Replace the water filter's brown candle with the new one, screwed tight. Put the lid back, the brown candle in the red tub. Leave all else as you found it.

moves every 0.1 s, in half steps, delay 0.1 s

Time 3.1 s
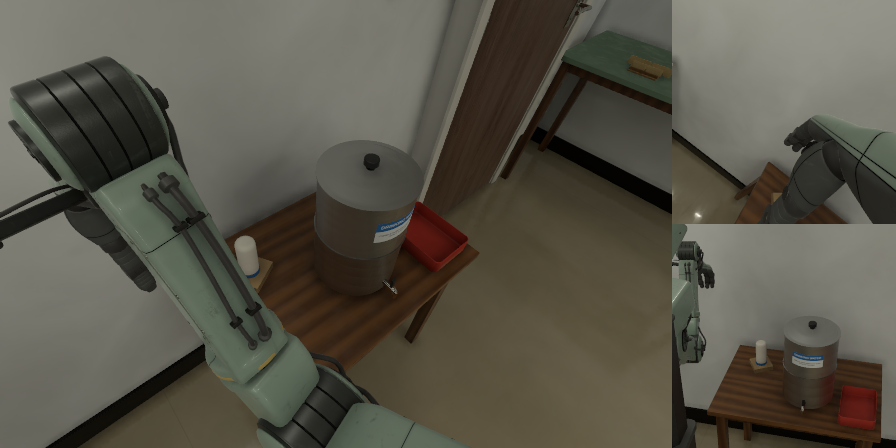C548 R437596322500600500430500572115t519487648i527625649m505626650r484626645e501610275

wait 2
Ri501500500m501500500r500488501
Ri502500500m502500500r500451492
Ri503500500m502500500r502429465
Rm502500500r503438437
Rr503470443
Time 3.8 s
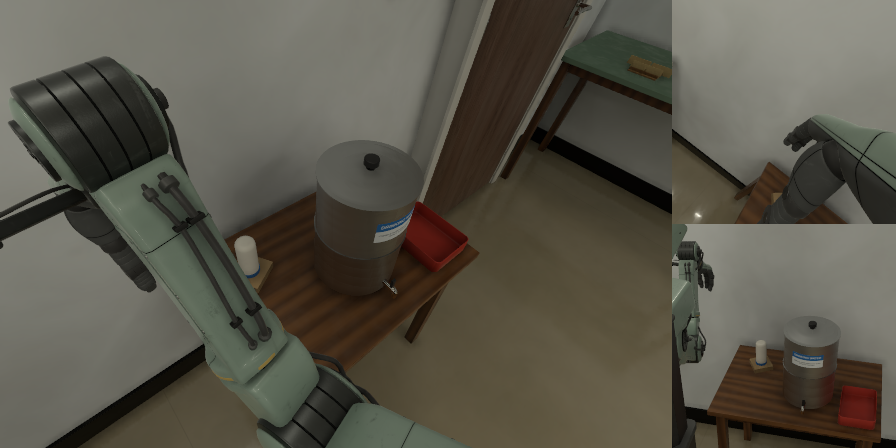C548 R437596322500600500430500572115t519487648i529625649m507626650r483579637e501610275

hold
Rr500500491
Rr500500498
hold
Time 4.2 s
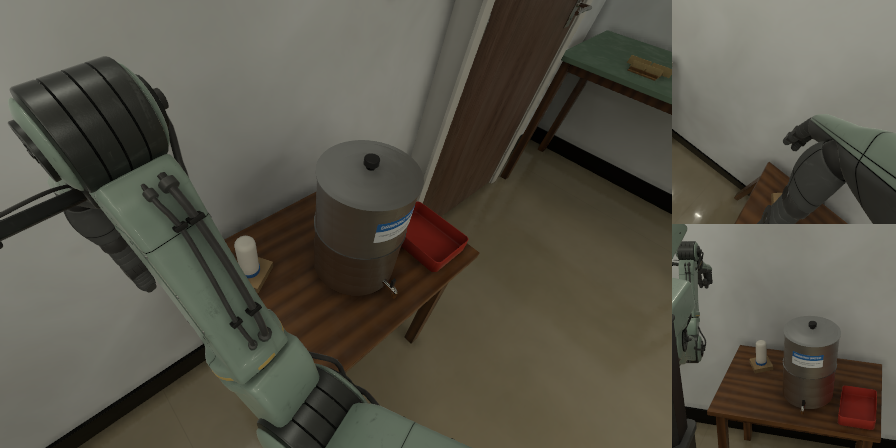C548 R437596322500600500430500572115t519487647i530625649m508626650r486548580e501610275

hold
Re505498496
R500502500e508494494
Re510494493
Re510494493
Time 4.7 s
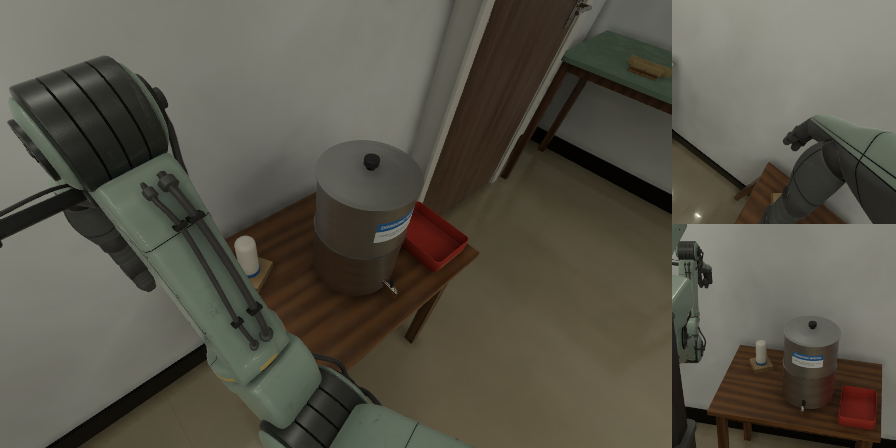C548 R436596322500600500430500572115t519487647i530625649m508626650r486549580e502609275

Re512492493
Re513488490
Re515488489
Re517486488
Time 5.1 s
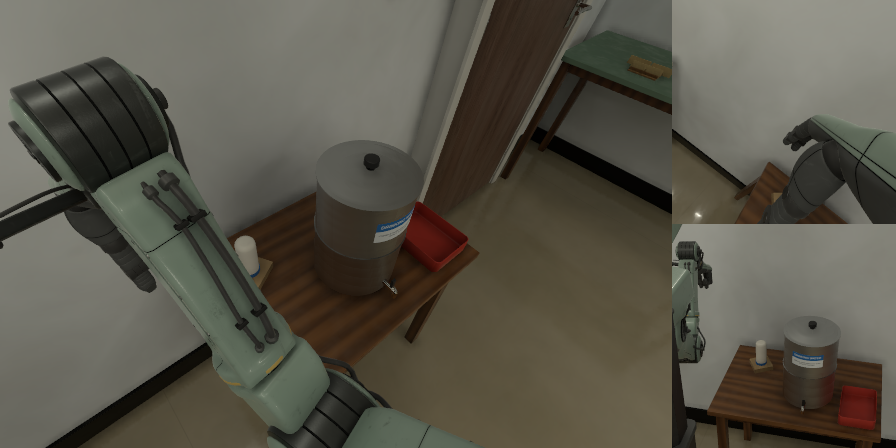C548 R436596322500600500430500572115t519487647i530625649m508626650r486549580e504607273

Re519484488
Re519482488
Re519482488
Re519482488
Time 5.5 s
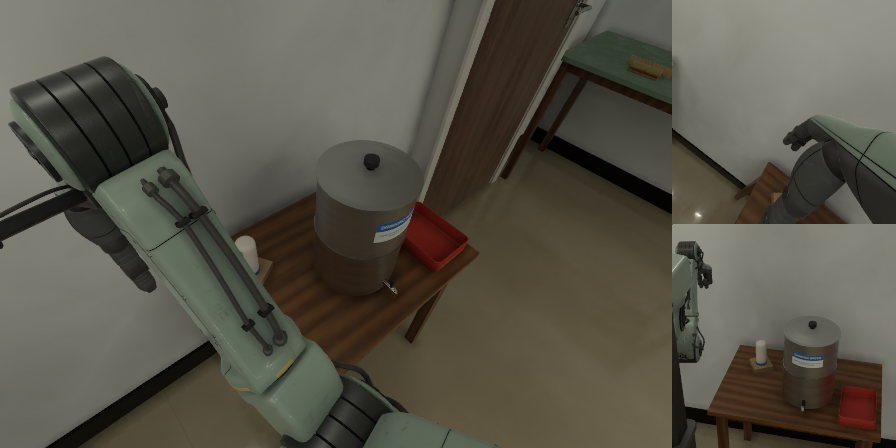C548 R436597322500600500430500572115t519487647i530625649m508626650r486549580e508603270

Re519480488
Re519480488
Re519480488
Re519478488
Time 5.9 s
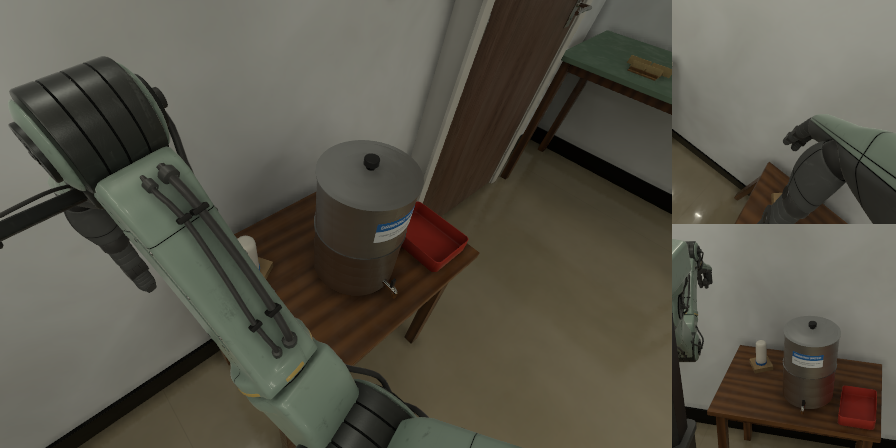C548 R436597322500600500430500572115t519487647i530625649m508626650r486549580e512599268

Re519476488
Re519476488
Re517476488
Re517476488
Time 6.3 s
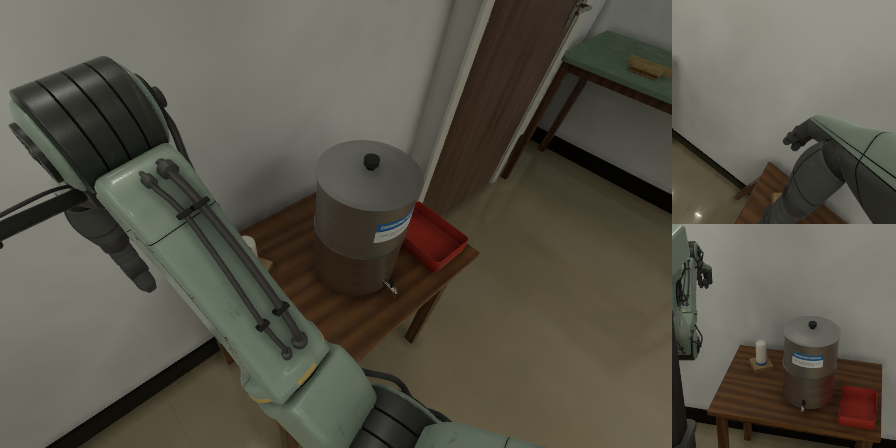C548 R436597322500600500430500572115t519487647i530625649m508626650r486549580e516593265

Re517474488
Re517472488
R500498500e515474489
Re511480491
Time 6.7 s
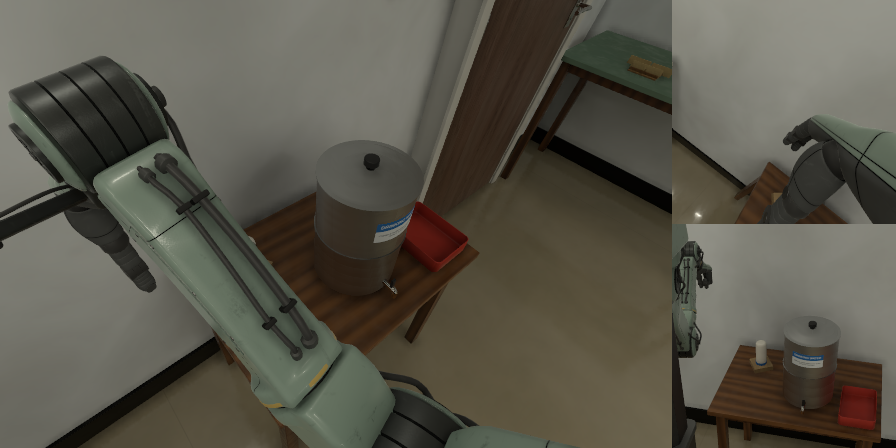C548 R436596322500600500430500572115t519487647i530625649m508626650r486549580e519588262

Re508486494
R500498500e507488495
Re505490496
hold
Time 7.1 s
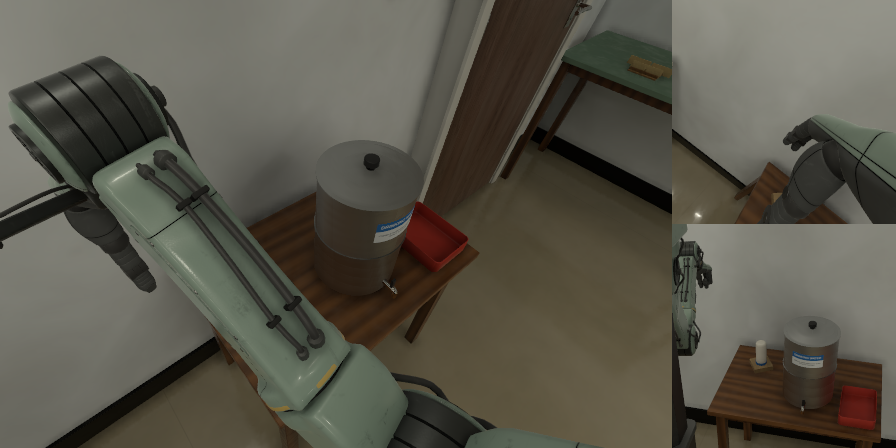C548 R436596322500600500430500572115t519487647i530625649m508626650r486549580e521584261

hold
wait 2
B500500499
B503500494
B507500484
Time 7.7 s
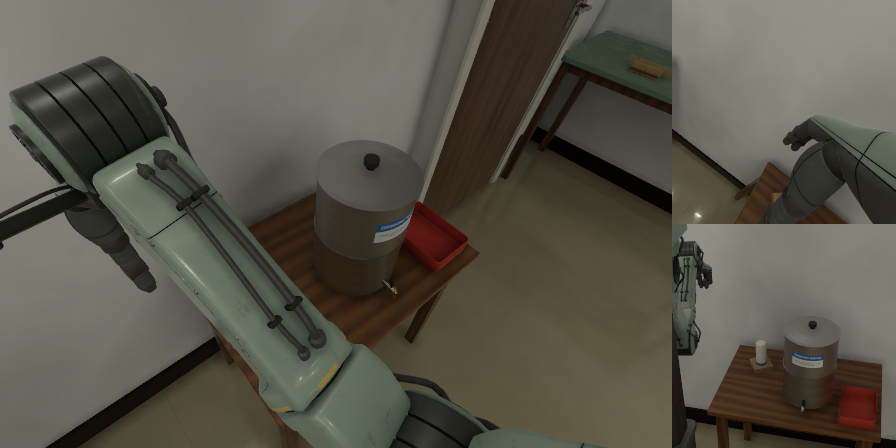C548 R437596322500600500430500572115t519487647i530625649m508626650r486549580e521583261

B511500472
R501502506 B515499462
B519499454
B522499448
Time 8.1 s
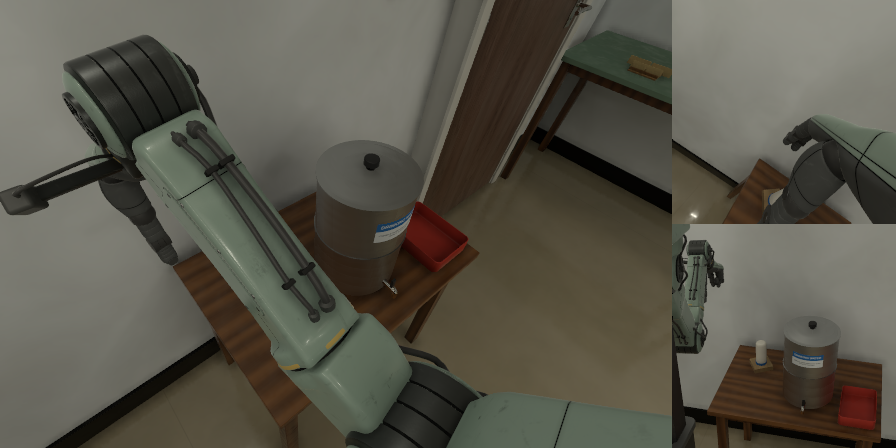C548 R444596339500600501438500578115t519487647i530625649m508626650r486549580e523583272

B524499444
R501500502 B525499440
B526499438
B526498438
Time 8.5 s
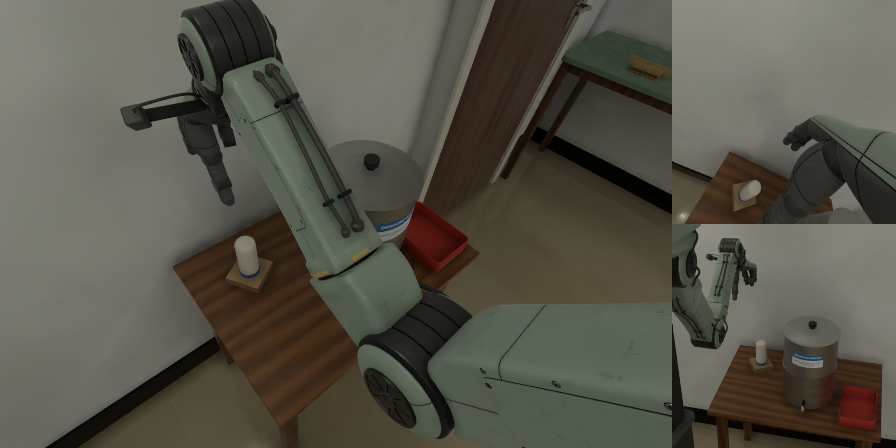C548 R458596366500600500450500587115t519487647i530625649m508626650r486549580e526583286

B524499441
B522499447
B520499453
B517499460
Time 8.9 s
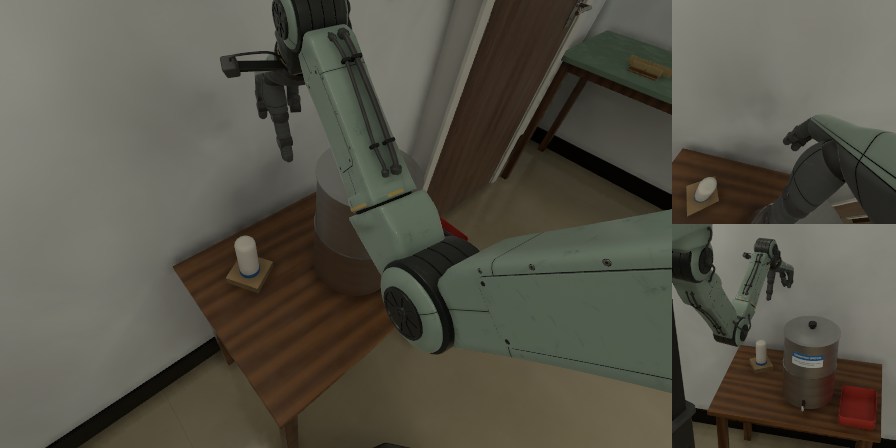C548 R481597394500600500466500594115t519487647i530625649m508626650r486549580e532583303

R499498498 B512499470
B508499481
R498498494 B504500491
R496498495
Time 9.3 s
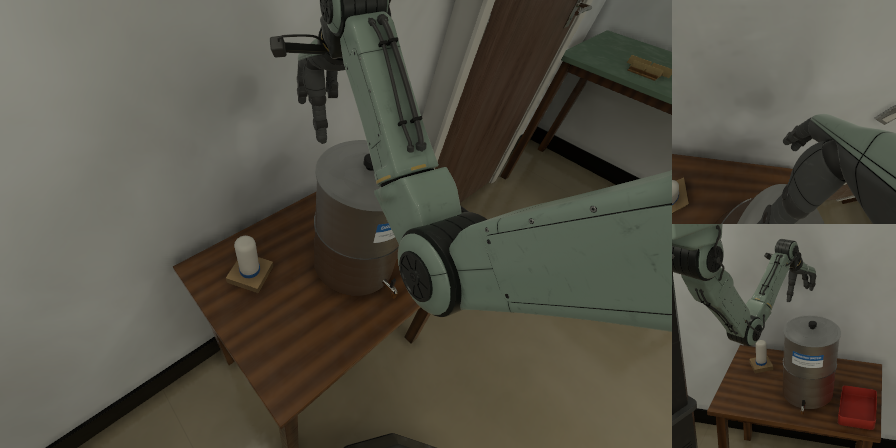C548 R495596407500600500476500597115t519487647i530625649m508626650r486549580e537583312

hold
hold
hold
R510500498t500501500i500497501m500499500
